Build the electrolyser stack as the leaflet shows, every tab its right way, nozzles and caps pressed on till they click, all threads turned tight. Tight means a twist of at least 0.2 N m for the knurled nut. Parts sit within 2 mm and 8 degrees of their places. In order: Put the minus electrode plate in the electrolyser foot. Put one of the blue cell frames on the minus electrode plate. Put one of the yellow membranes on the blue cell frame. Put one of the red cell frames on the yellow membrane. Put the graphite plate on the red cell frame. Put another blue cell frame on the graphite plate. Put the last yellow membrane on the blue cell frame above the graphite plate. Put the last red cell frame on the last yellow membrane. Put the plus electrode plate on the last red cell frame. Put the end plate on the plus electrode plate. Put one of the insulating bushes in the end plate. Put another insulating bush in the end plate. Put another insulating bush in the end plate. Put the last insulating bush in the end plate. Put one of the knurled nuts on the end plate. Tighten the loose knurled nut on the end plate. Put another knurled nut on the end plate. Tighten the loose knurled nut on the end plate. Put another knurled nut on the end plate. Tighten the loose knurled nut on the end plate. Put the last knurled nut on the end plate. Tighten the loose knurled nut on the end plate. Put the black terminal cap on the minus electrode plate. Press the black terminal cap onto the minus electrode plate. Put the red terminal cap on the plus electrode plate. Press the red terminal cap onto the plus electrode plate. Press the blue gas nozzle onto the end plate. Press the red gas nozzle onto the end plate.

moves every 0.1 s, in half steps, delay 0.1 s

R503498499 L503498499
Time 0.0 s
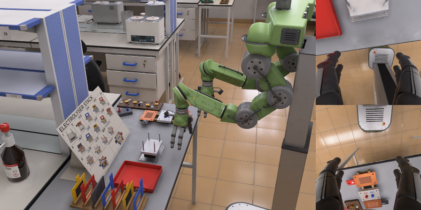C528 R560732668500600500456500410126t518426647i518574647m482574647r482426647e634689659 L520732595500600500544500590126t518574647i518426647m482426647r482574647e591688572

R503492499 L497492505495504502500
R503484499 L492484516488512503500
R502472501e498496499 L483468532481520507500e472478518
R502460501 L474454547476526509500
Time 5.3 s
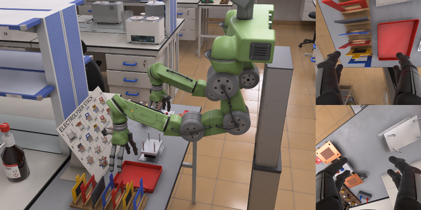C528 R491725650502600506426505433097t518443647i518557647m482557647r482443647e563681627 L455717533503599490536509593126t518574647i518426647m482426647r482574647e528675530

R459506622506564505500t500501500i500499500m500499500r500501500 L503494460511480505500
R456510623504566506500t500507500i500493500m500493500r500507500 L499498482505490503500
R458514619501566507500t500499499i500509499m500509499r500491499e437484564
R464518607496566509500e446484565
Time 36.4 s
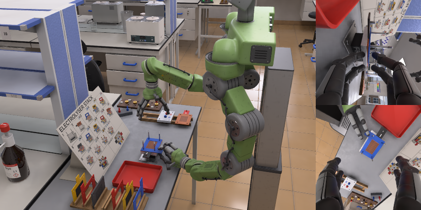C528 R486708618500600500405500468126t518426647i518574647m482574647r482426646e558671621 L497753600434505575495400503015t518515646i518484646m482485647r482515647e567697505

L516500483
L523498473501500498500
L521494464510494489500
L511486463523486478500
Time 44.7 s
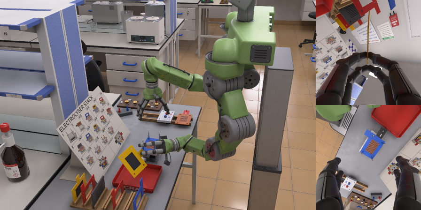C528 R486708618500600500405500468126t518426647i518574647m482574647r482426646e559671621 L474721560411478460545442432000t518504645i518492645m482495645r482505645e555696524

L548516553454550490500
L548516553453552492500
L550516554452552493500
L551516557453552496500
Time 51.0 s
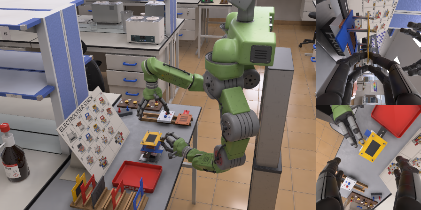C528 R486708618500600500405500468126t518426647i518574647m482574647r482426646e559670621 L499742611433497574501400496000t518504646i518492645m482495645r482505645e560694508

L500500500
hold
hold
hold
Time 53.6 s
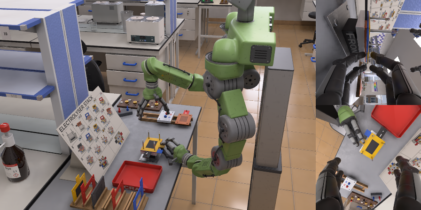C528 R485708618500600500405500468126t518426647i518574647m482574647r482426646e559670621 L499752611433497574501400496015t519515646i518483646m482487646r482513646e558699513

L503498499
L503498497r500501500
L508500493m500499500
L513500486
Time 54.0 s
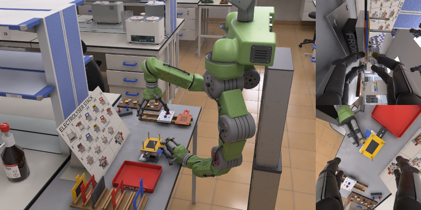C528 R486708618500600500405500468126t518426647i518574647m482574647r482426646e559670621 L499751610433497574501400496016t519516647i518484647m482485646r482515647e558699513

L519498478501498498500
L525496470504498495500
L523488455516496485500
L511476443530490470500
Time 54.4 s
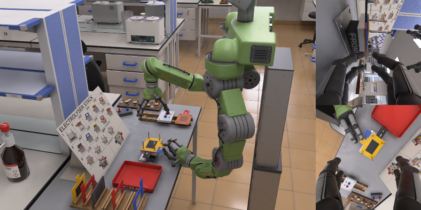C528 R486708618500600500405500468126t518426647i518574647m482574647r482426646e559670621 L503751606432497574499400495015t519516647i518484647m482485646r482515647e558698508

L494466436540480461500
L476462432545472459500
L460462433546466462500
L445464437546458468500
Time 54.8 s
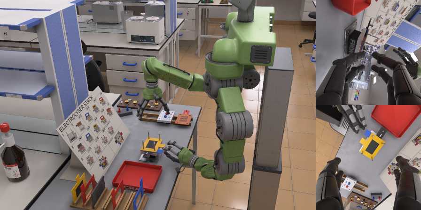C528 R486708618500600500405500468126t518426647i518574647m482574647r482426646e559670621 L500744591421498562474410464015t519516647i518484647m482484646r482515647e558692496

L432466442545450474500e511496510
L424468445543446478500e516502527
L421470448541444479500e518506537
L418472449540442481500e514510546
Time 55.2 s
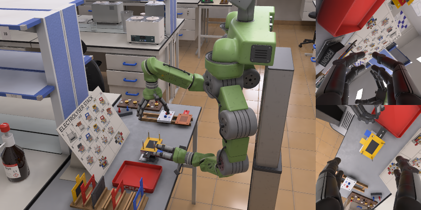C528 R486708618500600500405500468126t518426647i518574647m482574647r482426646e559670621 L485738577405500531477433430015t519516647i518484647m482484646r482515647e562692499

L416474448539442483500e510510555
L414474447540440485500e500510566
L412474446540440485500
L411476445539440487500
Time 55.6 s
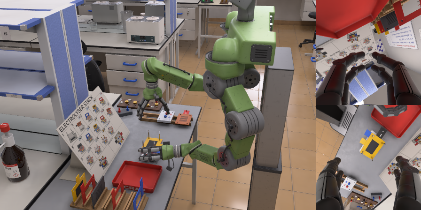C528 R486708618499600500405500468126t518426647i518574647m482574647r482426646e559670621 L467733565401509491504458409015t519516647i518484647m482484646r482515647e563694512

L411476444539440487500
L411476441539440487500
L411478439540442485500
L410478438540442485500
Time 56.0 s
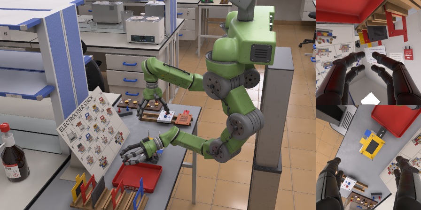C528 R486708618499600500405500468126t518426647i518574647m482574647r482426646e559670621 L451729553411523460536479409015t519516647i518484647m482484646r482515647e557695523

L410480436541442484500
L411482435542442482500
L414486434542444482500
L416488435542446480500
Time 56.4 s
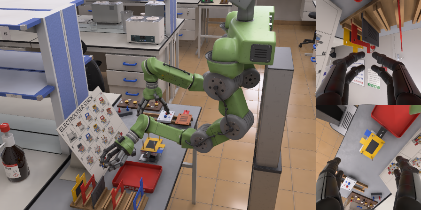C528 R486708618499600500405500468126t518426647i518574647m482574647r482426646e559670621 L433727540437547439569498428015t519516647i518484647m482484646r482515646e538692537

L421492437544450476500
L429498439545454474500
L445502448540460476500
L462502463533470482500
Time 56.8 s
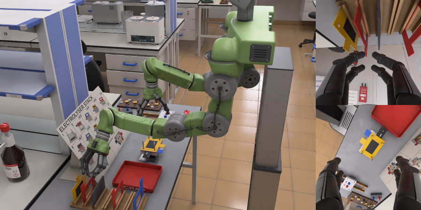C528 R485708618499600500405500468126t518426647i518574647m482574647r482426646e559670621 L415728525475577441593502462015t519516647i518484647m482484646r482515646e503675540

L481502478521482488500
L495498491
hold
hold
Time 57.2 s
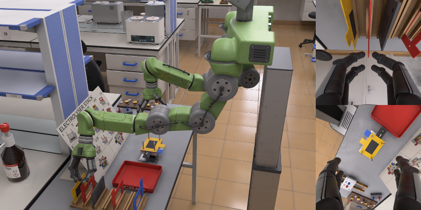C528 R485708618500600500405500468126t518426647i518574647m482574647r482426646e559670621 L411729521487585449596499473015t519516647i518484647m482484646r482515646e495670538

hold
hold
L500508496
L499518488501500503500
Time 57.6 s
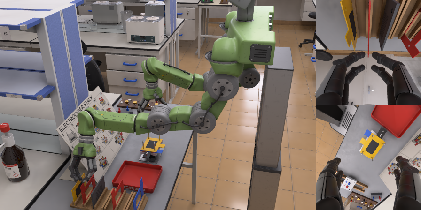C528 R486708618500600500405500468126t518426647i518574647m482574647r482426646e559670621 L412729521487585449596499473015t519516647i518484647m482484646r482515646e496670538

L498524486
L500524487
L500520487
L501516489
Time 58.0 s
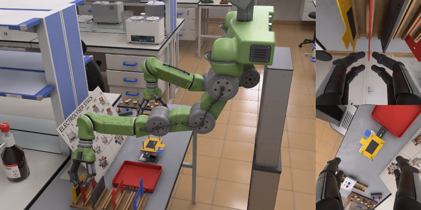C528 R485708618500600500405500468126t518426647i518574647m482574647r482426646e559670621 L411733519486585450596500473015t519516647i518484647m482484646r482515646e495671537

L501508494
L501502498
hold
hold
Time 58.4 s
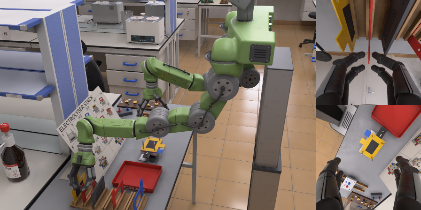C528 R485708618500600500405500468126t518426647i518574647m482574647r482426646e559670621 L410736517486585450596500473015t519516647i518484647m482484646r482515646e495672536

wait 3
L504496500
hold
hold
L502498501
hold
Lt500494500i500506500m500505500r500495500
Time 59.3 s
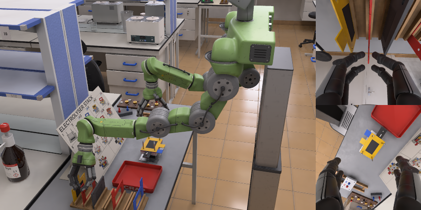C528 R485708618500600500405500468126t518426647i518574647m482574647r482426646e559670621 L410736517486585450596500473015t519516647i518484647m482484646r482515646e495672536

hold
Lt500494500i500506500r500495500
Lt500494500i500506500m500505500r500495500
Lt500495500i500506500m500505500r500495500
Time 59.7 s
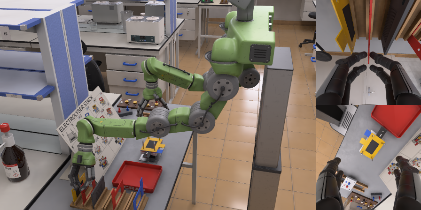C528 R485708618500600500405500468126t518426647i518574647m482574647r482426646e559670621 L410736517486585450596500473002t519509647i518491647m482489647r482510647e495672536

Lt500495500m500505500r500495500
Lt500500499i500501499m500505500r500496500
Lt500490495i500515492m500512494r500488494
Lt500481489i500528483m500524485r500476485
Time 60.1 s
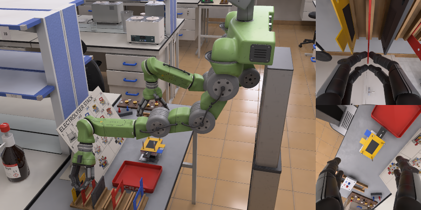C528 R485708618500600500405500468126t518426647i518574647m482574647r482426646e559670621 L410736517486585450596500473000t519507647i518492647m482494647r482506647e495672536

Lt500474484i500536476m500532477r500468477
Lt500475485i500535477m500531479
Lr500470479
Lt500476486m500530480
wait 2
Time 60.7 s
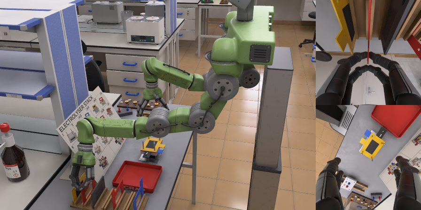C528 R485708618500600500405500468126t518426647i518574647m482574647r482426646e559670621 L410736517486585450596500473000t519505646i518493646m482495645r482505645e495672536

L502484501
L502470501
L504462502
L506460501
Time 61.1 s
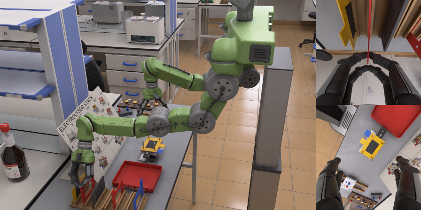C528 R485708618500600500405500468126t518426647i518574647m482574647r482426646e559670621 L410732517486585450596500473000t519505646i518493646m482495645r482505645e495671536

L507452503498502504500
L512446512496504514500
L530450530488508530500e573544509
L548452544482512544500e611572512
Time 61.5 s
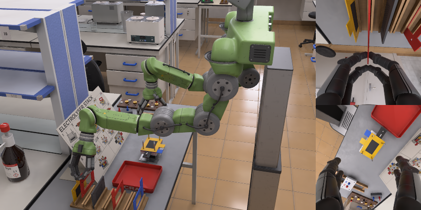C528 R485708618500600500405500468126t518426647i518574647m482574647r482426646e559670621 L411722519478583448595507471000t519505646i518493646m482495645r482505645e499671537

L565458559480520553500e636580506
Re496500500 L574460569479530554500e647574493
L574468574474540547500
L569476574469548539500
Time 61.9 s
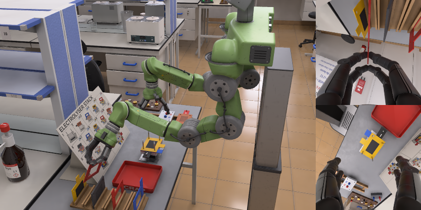C528 R486708618500600500405500468126t518426647i518574647m482574647r482426646e559670621 L424712532442561446581534452000t519505646i518493646m482495645r482505645e527687537

L567486575464552530500
L567490575459554523500
L566496577455552517500
L566498577451550515500
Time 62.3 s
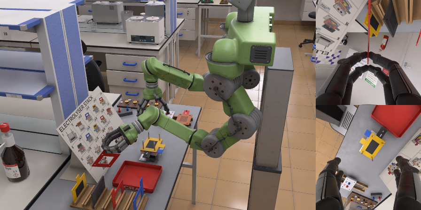C528 R485708618500600500405500468126t518426647i518574647m482574647r482426646e559670621 L439708550412531463545526415000t519505646i518493646m482495645r482505645e555694526

L568502578449548514500
L570506577446546512500
L572510577446544512500
L573512576445542514500
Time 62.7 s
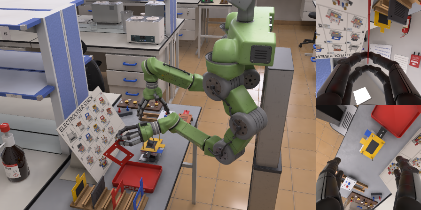C528 R486708618500600500405500468126t518426647i518574647m482574647r482426646e559670621 L453708567402514486513493401000t519505646i518493646m482495645r482505645e563695516

L576518573444542516500
L577520571443540518500
L579524567442540520500
L580526566444540520500
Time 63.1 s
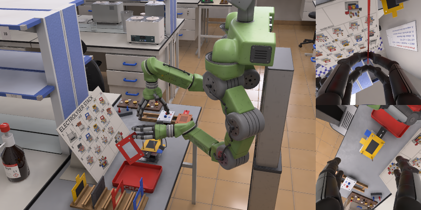C528 R485708618500600500405500468126t518426647i518574647m482574647r482426646e559670621 L469712583401501511489454412000t519505646i518493646m482495645r482505645e563694507

L582530562445538523500
L580530561444538525500
L580534557445538528500
L579538554446538530500
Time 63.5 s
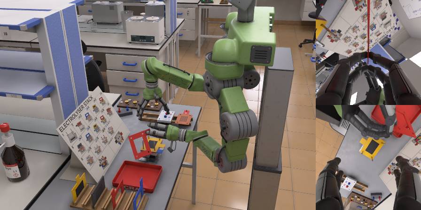C528 R486708618500600500405500468126t518426647i518574647m482574647r482426646e559670621 L485717596408494538481422441000t519505646i518493646m482495645r482505645e559694502

L577542553445536532500e485496491
L575544552447536533500e486496496
L570546554451536530500e491498500
L562548553452534528500e494500504
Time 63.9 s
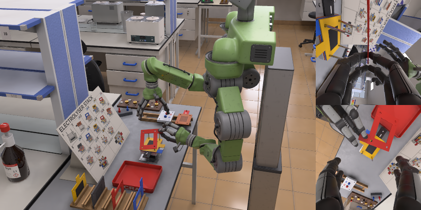C528 R485708618500600500405500468126t518426647i518574647m482574647r482426646e559670621 L499725606420493559489404474000t519505646i518493646m482495645r482505645e557694501

L548540544461528522500e498500508
Re500502500 L531530532474520512500e500498509
L518518519487512505500
L507506508493506501500
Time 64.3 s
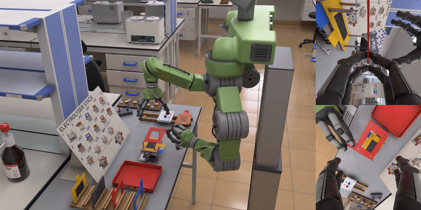C528 R486708618500600500405500468126t518426647i518574647m482574647r482426646e559670621 L507733615432499573500400498000t519505646i518493646m482495645r482505645e555694504

hold
hold
hold
hold
hold
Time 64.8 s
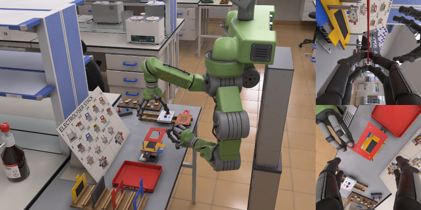C528 R486708618500600500405500468126t518426647i518574647m482574647r482426646e559670621 L508733615433500574500400500000t519505646i518493646m482495645r482505645e556693503

L501502498
hold
L502500501
hold
hold
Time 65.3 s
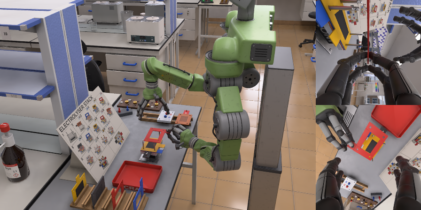C528 R486708618500600500405500468126t518426647i518574647m482574647r482426646e559670621 L508733615433500574500400500000t519505646i518493646m482495645r482505645e556693503

L493502510
L484504519
L477504525498500499500
L477506527496498498500
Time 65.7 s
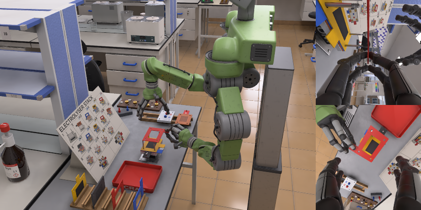C528 R486708618500600500405500468126t518426647i518574647m482574647r482426646e559670621 L505734618433500574500400500000t519505646i518493646m482495645r482505645e556694505

L484510519
L497514507
L502514501
L503510499
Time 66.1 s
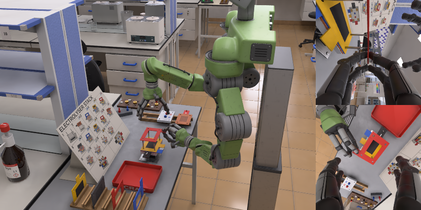C528 R485708618500600500405500468126t518426647i518574647m482574647r482426646e559670621 L502737621432502573499400501000t519505646i518493646m482495645r482505645e557696510

L501506498
L501506498
L502504501
L502502501
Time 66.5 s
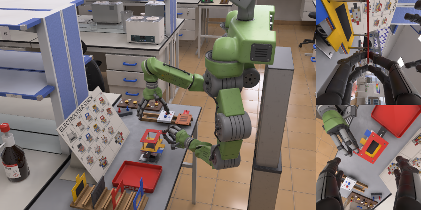C528 R486708618500600500405500468126t518426647i518574647m482574647r482426646e559670621 L502738621432502573499400501000t519505646i518493646m482495645r482505645e557697511

hold
hold
L503502499500502500500
L503506497501504498500
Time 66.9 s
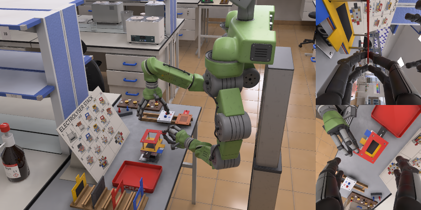C528 R485708618500600500405500468126t518426647i518574647m482574647r482426646e559670621 L502739621432502574499400501000t519505646i518493646m482495645r482505645e557697511

L503508499
L503508499
L502506501
L502504501
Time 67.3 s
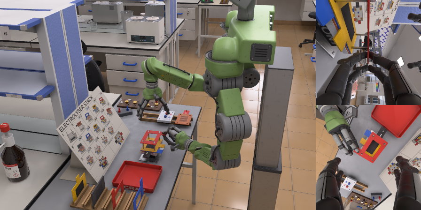C528 R486708618500600500405500468126t518426647i518574647m482574647r482426646e559670621 L502740621433502574498400501000t519505646i518493646m482495645r482505645e557697511

L503504499
hold
L502502501
hold
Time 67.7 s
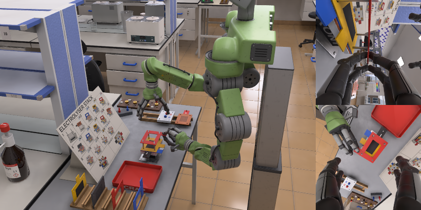C528 R486708618500600500405500468126t518426647i518574647m482574647r482426646e559670621 L502741621433502574498400501000t519505646i518493646m482495645r482505645e557698511

L500502500
L501504498
hold
L503502499
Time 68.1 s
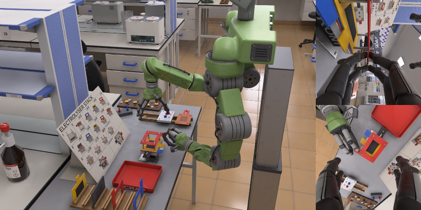C528 R486708618500600500405500468126t518426647i518574647m482574647r482426646e559670621 L502742621433502574498400501000t519505646i518493646m482495645r482505645e557698511

hold
hold
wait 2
L502508501
L502518501
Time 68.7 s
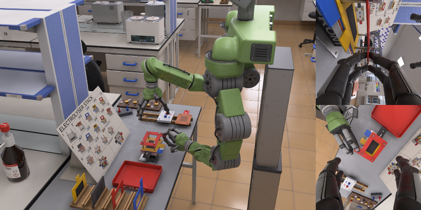C528 R486708618500600500405500468126t518426647i518574647m482574647r482426646e559670621 L502742621433502574498400501000t519505646i518493646m482495645r482505645e557698512

L502522501
L503524499
L502524501
L502524501
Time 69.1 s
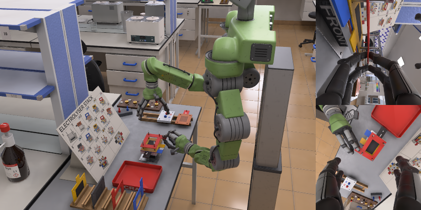C528 R485708618500600500405500468126t518426647i518574647m482574647r482426646e559670621 L502747621433502574498400501000t519505646i518493646m482495645r482505645e556700514

L502518501
L502512501
L503508499
hold
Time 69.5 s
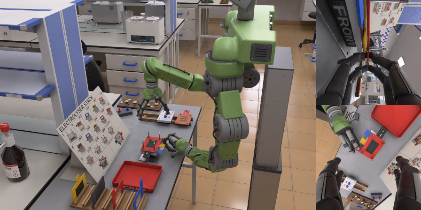C528 R485708618500600500405500468126t518426647i518574647m482574647r482426646e559670621 L502751621433502574498400501000t519505646i518493646m482495645r482505645e556701516

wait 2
Lt500488494i500519491m500516492r500484492
Lt500501500i500501500m500501500r500499500
Li500499500m500499500r500501500
Lt500501500i500499500m500499500r500501500
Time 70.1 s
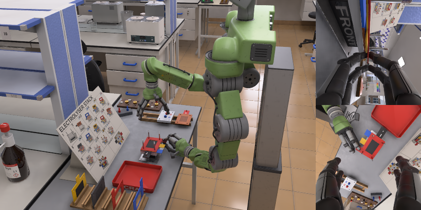C528 R486708618500600500405500468126t518426647i518574647m482574647r482426646e559670621 L502751621433502574498400501000t519507647i518492647m482494646r482506646e556701516

Lt500501499i500498499m500499499r500501499
Lt500502499i500498499m500498499r500502499
Lt500509500i500492499m500492500r500508500
L502498501500498500500m500492501r500508501
Lm500493501r500507501
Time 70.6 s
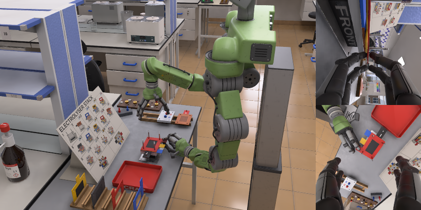C528 R485708618500600500405500468126t518426647i518574647m482574647r482426646e559670621 L502751621433502574498400501010t519513646i518487646m482489646r482511646e556701516

Lr500504501
L502500496
L504500495m500499500
L508500493
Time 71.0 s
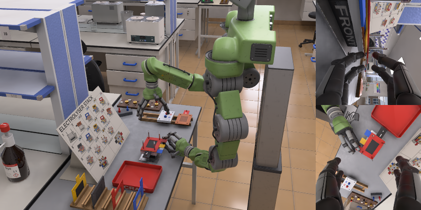C528 R486708618500600500405500468126t518426647i518574647m482574647r482426646e559670621 L502751621433502574498400501018t519517647i518483646m482484646r482516647e556701516

L511498490i500501500
L518498480
L526498468503498499500
L525488454510490493500
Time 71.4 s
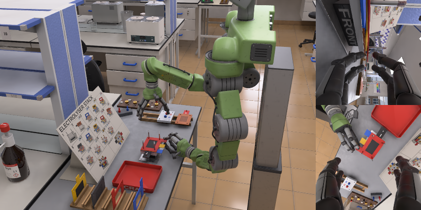C528 R485708618500600500405500468126t518426647i518574647m482574647r482426646e559670621 L504751618433502574498400501018t519517647i518483646m482484646r482516647e556701513

L516472441519478487500
L500460425524464482500
L481454412524448480500
L465456409518438480500
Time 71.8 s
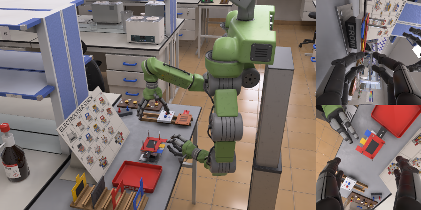C528 R486708618500600500405500468126t518426647i518574647m482574647r482426646e559670621 L507746606423501563490401489018t519517647i518483646m482483646r482516647e553698505

L452462414508434482500
L438468419501432483500
L429470421495430482500
L420474421493432477500
